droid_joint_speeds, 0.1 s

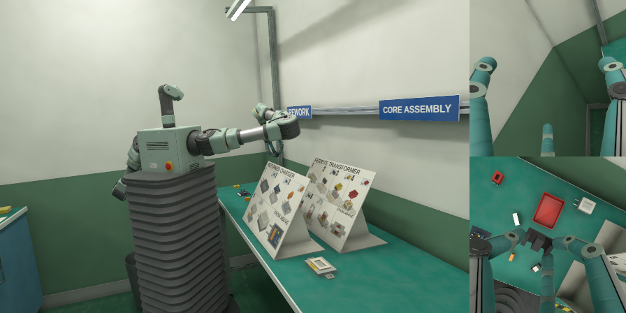R joints 113 75 -91 130 -133 122 -30, 400 -383 269, 31 -14 -94, -73 -67 -14, 35, tips 0 -42 146, 14 8 146, -15 9 146. L joints -8 38 27 144 -141 59 -103, 448 315 271, 94 -33 -7, -33 -94 -5, 142, tips 0 82 147, 71 -41 147, -71 -41 147. Torso joints 353. Base. Camera -1048 -1073 520, 82 54 -16, 54 -84 -9

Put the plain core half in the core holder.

[0.52, 0.62, 0.21, 0.09, -0.39, 0.88, -0.65, 0.86, 0.000, 0.000, 0.000, 0.000, 0.000, 0.000, 0.000, 0.000, 0.000, 0.00, 0.00, 0.00, 0.00, 0.00, 0.00, 0.00, 0.00, 0.000, 0.000, 0.000, 0.000, 0.000, 0.000, 0.000, 0.000, 0.000, 0.000, 0.000, 0.000, 0.00]
